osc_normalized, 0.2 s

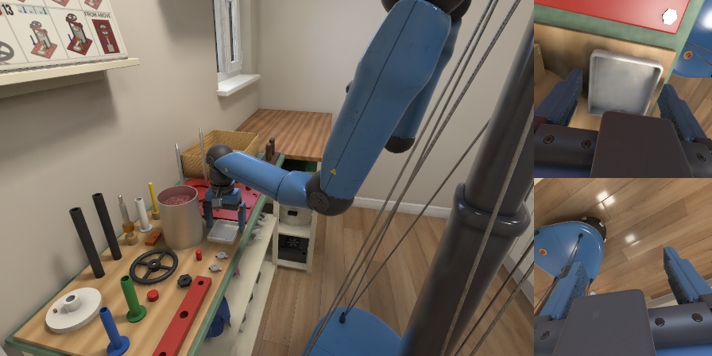R 323 -467 142, 0 0 -100, 0 -100 0, 94. L 488 175 40, 0 0 -100, -94 -33 0, 94. Base. Camera 26 682 557, 47 -75 -47, -85 -53 1

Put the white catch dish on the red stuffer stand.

[0.000, 0.000, 0.000, 0.000, 0.000, 0.000, -1.00, 0.000, 0.003, -0.058, 0.000, 0.000, 0.000, -1.00, 0.000, 0.000, 0.000]
